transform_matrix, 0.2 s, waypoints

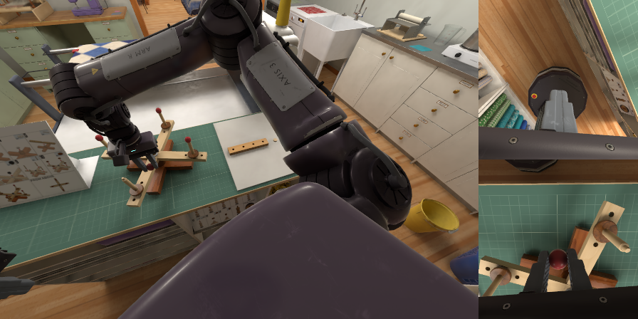R 520 -38 217, 0 0 -100, 35 94 0, 22. L 384 266 262, 0 0 -100, 50 -86 0, 0. Base. Head -44 54. Camera 109 -49 656, 42 -41 -81, -69 -72 0
right matrix: -0.936 0.353 -0.005 0.520 0.352 0.936 0.005 -0.038 0.006 0.003 -1.000 0.217; gripper: 0.022
left matrix: 0.863 0.505 0.003 0.384 0.505 -0.863 0.001 0.266 0.003 0.001 -1.000 0.262; gripper: 0.000
base: 0.000 0.000 0.000
head: -0.764 0.943

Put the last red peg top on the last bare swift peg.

right matrix: -0.936 0.352 -0.002 0.528 0.352 0.936 0.010 0.013 0.005 0.009 -1.000 0.226; gripper: 0.000
left matrix: 0.863 0.505 0.003 0.384 0.505 -0.863 0.000 0.266 0.002 0.002 -1.000 0.263
